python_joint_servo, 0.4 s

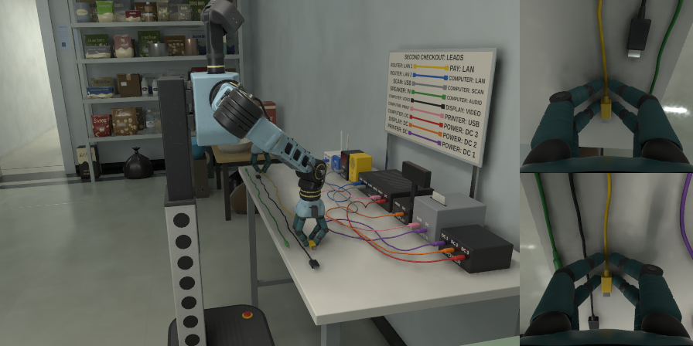R joints 59 99 -101 126 69 -53 33, 270 -388 16, 0 4 -100, 100 0 0, 5, tips 19 -10 131, 19 12 131, -19 15 131, -19 -15 131. L joints 37 99 -81 127 69 -50 39, 268 386 16, 1 -4 -100, -100 -7 0, 6, tips 18 10 131, 19 -12 131, -19 -15 132, -19 14 132. Torso joints 770. Base. Camera -67 -1459 560, 17 94 -29, 98 -18 -3
right.servo_j([1.031, 1.724, -1.756, 2.199, 1.204, -0.933, 0.576])
right.gripper.move(0.005)
right.move_thumb(0.019, -0.010, 0.131)
right.move_index(0.019, 0.012, 0.131)
right.move_middle(-0.019, 0.015, 0.131)
right.move_ring(-0.019, -0.015, 0.131)
left.servo_j([0.648, 1.729, -1.406, 2.213, 1.207, -0.876, 0.684])
left.gripper.move(0.006)
left.move_thumb(0.018, 0.010, 0.131)
left.move_index(0.019, -0.012, 0.131)
left.move_middle(-0.019, -0.015, 0.132)
left.move_ring(-0.019, 0.014, 0.132)
torso.move(0.770)
base.move(0.000, 0.000, 0.000)

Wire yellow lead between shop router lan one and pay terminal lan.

right.servo_j([1.030, 1.721, -1.758, 2.194, 1.209, -0.929, 0.571])
right.gripper.move(0.000)
right.move_thumb(0.019, -0.002, 0.131)
right.move_index(0.019, 0.008, 0.131)
right.move_middle(-0.019, 0.016, 0.131)
right.move_ring(-0.019, -0.016, 0.131)
left.servo_j([0.647, 1.726, -1.408, 2.207, 1.214, -0.872, 0.677])
left.gripper.move(0.000)
left.move_thumb(0.018, 0.002, 0.131)
left.move_index(0.019, -0.005, 0.131)
left.move_middle(-0.019, -0.015, 0.131)
left.move_ring(-0.019, 0.015, 0.130)
